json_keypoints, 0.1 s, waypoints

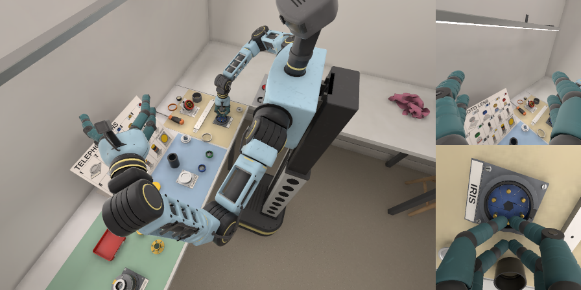R 358 -175 29, 0 -1 -100, 96 28 0, 1, tips 19 -8 131, 19 9 131, -19 7 131, -19 -6 131. L 378 412 602, 69 -72 -7, -72 -69 6, 112, tips 19 65 131, 19 -65 131, -19 -65 131, -19 65 131. Base. Camera 70 616 937, 21 -52 -83, -93 -37 0
{"right": {"points": [357.9, -174.1, 149.4, 347.8, -177.8, 29.5, 367.7, -172.0, 29.4], "thumb": [18.8, -8.4, 131.3], "index": [18.6, 8.6, 131.0], "middle": [-18.6, 6.6, 130.8], "ring": [-18.6, -6.4, 130.9]}, "left": {"points": [295.6, 499.1, 610.6, 330.7, 366.8, 605.6, 425.5, 457.9, 597.8], "thumb": [18.6, 64.6, 131.2], "index": [18.6, -64.9, 131.2], "middle": [-18.6, -64.9, 131.2], "ring": [-18.6, 64.9, 131.2]}, "base": [0.0, 0.0, 0.000]}

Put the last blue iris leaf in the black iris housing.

{"right": {"points": [358.1, -174.3, 149.9, 343.4, -179.5, 29.9, 372.6, -170.8, 29.8], "thumb": [18.8, -14.1, 131.7], "index": [18.6, 14.3, 131.5], "middle": [-18.6, 12.3, 131.2], "ring": [-18.6, -12.1, 131.2]}, "left": {"points": [287.0, 516.7, 554.2, 343.5, 402.6, 531.2, 404.3, 476.5, 517.4], "thumb": [18.6, 44.4, 131.3], "index": [18.6, -45.4, 131.4], "middle": [-18.6, -45.4, 131.4], "ring": [-18.6, 45.4, 131.4]}, "base": [0.3, 0.0, 0.000]}
